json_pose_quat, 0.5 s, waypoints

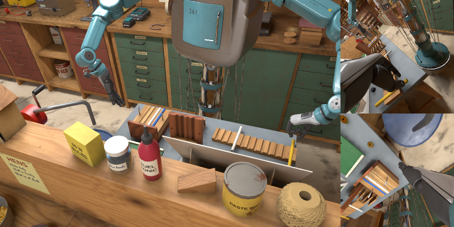R 475 -159 174, -35 89 -29, -6 -33 -94, 30, tips 55 104 74, 27 144 97, 4 153 102. L 224 510 55, -1 0 -100, -19 98 0, 5, tips 15 -33 124, 16 -61 126, 6 -44 74. Base. Camera 1099 591 835, -59 -49 -64, -59 80 -6
{"right": {"position": [0.475, -0.159, 0.174], "rotation": [0.572, -0.800, -0.080, 0.163], "gripper": 0.030, "thumb": [0.055, 0.104, 0.074], "index": [0.027, 0.144, 0.097], "middle": [0.004, 0.153, 0.102]}, "left": {"position": [0.224, 0.510, 0.055], "rotation": [0.003, 0.096, -0.995, 0.000], "gripper": 0.005, "thumb": [0.015, -0.033, 0.124], "index": [0.016, -0.061, 0.126], "middle": [0.006, -0.044, 0.074]}, "base": [0.000, 0.000, 0.000]}

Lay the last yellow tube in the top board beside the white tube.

{"right": {"position": [0.476, -0.159, 0.173], "gripper": 0.029, "middle": [0.004, 0.153, 0.103]}, "left": {"position": [0.222, 0.509, 0.027], "gripper": 0.002, "thumb": [0.015, -0.036, 0.124], "index": [0.016, -0.058, 0.126]}}
